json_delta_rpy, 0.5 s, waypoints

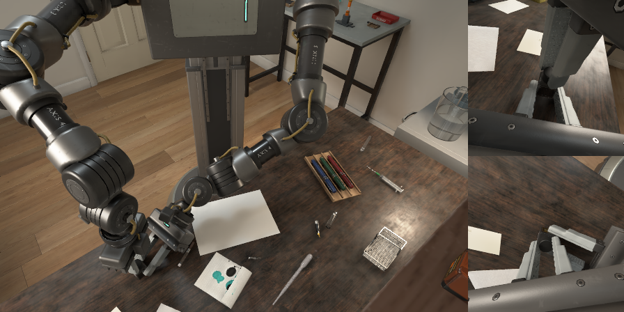R 593 -210 50, 0 0 -100, -96 28 0, 21. L 583 -200 15, 62 -63 -47, -71 -71 0, 28. Base. Camera 932 -19 707, -70 6 -71, 8 100 0

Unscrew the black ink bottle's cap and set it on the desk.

{"right": {"position": {"x": 0.3, "y": 0.3, "z": -0.5}, "rotation": {"roll": -0.1, "pitch": -0.3, "yaw": 62.9}, "grip": 0.00}, "left": {"position": {"x": -0.5, "y": -0.3, "z": 0.0}, "rotation": {"roll": 0.0, "pitch": -0.3, "yaw": -0.1}, "grip": 0.00}, "base": {"forward": 0.3, "left": 0.0, "turn_left": 0.1}}
